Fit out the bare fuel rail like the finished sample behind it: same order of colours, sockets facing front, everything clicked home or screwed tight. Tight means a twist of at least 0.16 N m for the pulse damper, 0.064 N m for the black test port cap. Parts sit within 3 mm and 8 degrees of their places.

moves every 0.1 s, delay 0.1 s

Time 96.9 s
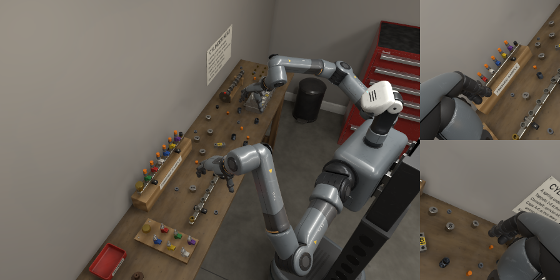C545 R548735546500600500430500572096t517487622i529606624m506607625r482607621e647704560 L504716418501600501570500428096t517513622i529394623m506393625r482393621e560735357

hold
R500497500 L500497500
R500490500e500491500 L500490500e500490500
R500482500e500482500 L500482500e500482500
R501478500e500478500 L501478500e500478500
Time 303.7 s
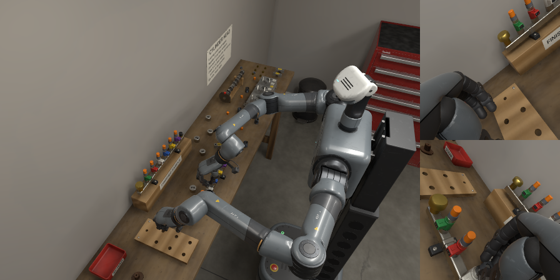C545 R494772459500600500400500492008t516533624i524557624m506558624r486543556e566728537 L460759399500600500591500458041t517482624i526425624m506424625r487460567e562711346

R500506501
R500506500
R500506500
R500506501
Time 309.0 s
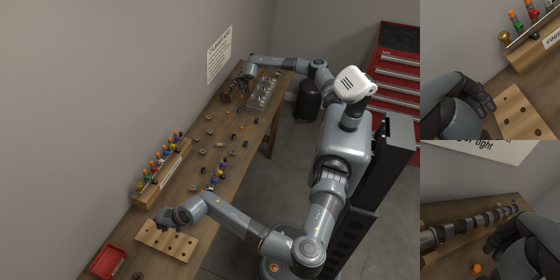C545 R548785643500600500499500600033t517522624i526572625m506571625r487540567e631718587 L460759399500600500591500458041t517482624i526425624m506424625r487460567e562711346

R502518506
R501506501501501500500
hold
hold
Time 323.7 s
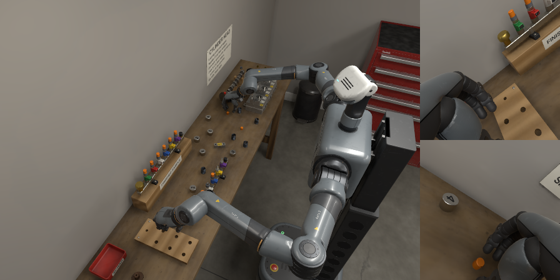C545 R528790605500600500419500558033t517522623i526572624m506572624r487540567e634721587 L460759399500600500591500458041t517482624i526425624m506424625r487460567e562711346

R490503499
R492502499500500499500
hold
R500500500500500500500
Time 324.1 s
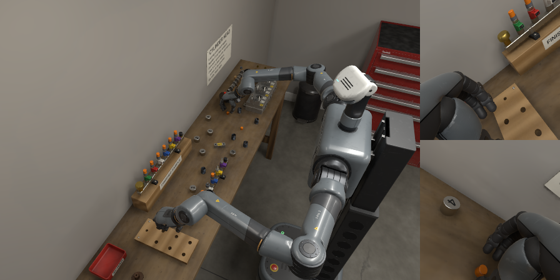C545 R525791605501600500419501558033t517522623i526572624m506572624r487540567e631722587 L460759399500600500591500458041t517482624i526425624m506424625r487460567e562711346

R501500500
R501501500t500503500i500498500m500498500
R501507501t500505500i500496500m500495500
R501513501500500501500i500496500
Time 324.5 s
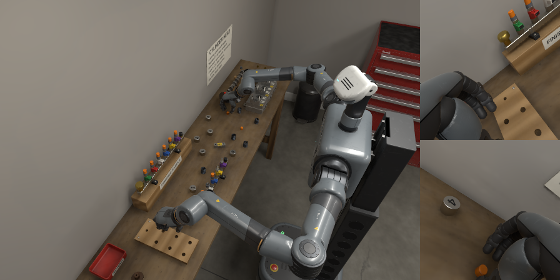C545 R525791605500600500419500558030t517524623i526571624m506570624r487540567e631722586 L460759399500600500591500458041t517482624i526425624m506424625r487460567e562711346

R501513501t500504500i500496500m500495500
R500509500t500503500i500496500m500495500
R500505500t500503500i500496500m500495500
Rt500503500i500496500m500495500
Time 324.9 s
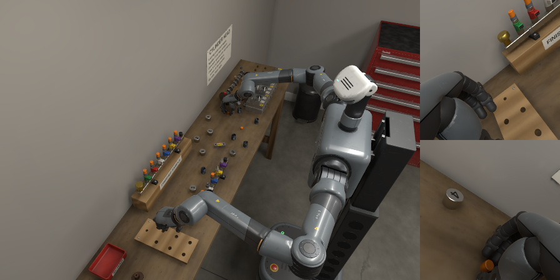C545 R525796605499600500419500558020t516528623i525565624m506564624r487540567e631724586 L460759399500600500591500458041t517482624i526425624m506424625r487460567e562711346

Rt500504500i500496500m500495500
Rt500504500i500496500m500495500
Rt500505500i500495500m500495500
Rt500506500i500495500m500495500
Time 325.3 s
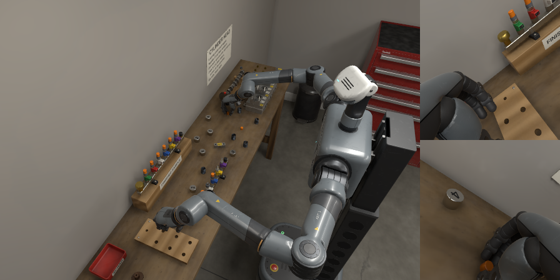C545 R525796605500600500419500558012t516530624i525560625m506558625r487540567e631724586 L461759399500600500591500458041t517482624i526425624m506424625r487460567e562711346

Rt500506500i500495500m500495500
Rt500502499i500495500m500500499
Rt501507498i500498499m500498499
Rt501512496i500497498m500496497r500500498
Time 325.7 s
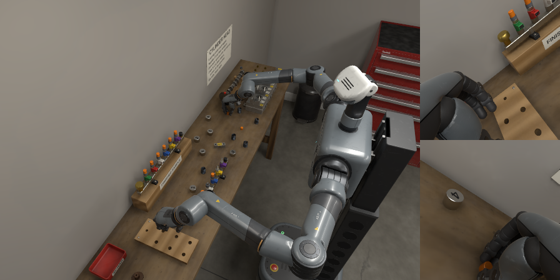C545 R525796605500600500419500558008t516531624i524556625m506555625r487540567e631724586 L461759399500600500591500458041t517482624i526425624m506424625r487460567e562711346

Rt502518495i500495498m500493497r500500497
Rt502518495i499493498m500493497r500500497
R500499500t502516495i499492497r500500497
R500483499m500493497r500500497
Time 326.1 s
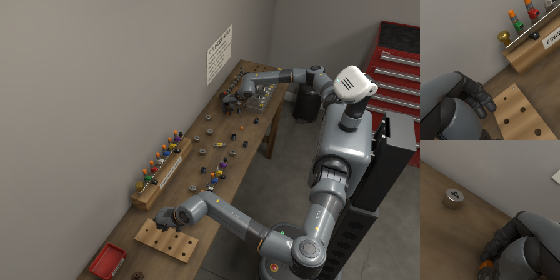C545 R525796605500600500419500558005t517534624i524557625m506554624r487540564e631724586 L461759399500600500591500458041t517482624i526425624m506424625r487460567e562711346

R499466495500499500500r500500497
R496460481500497500500r500500497
R494466465500494500500
R492477454500493500500t501514496r500501497
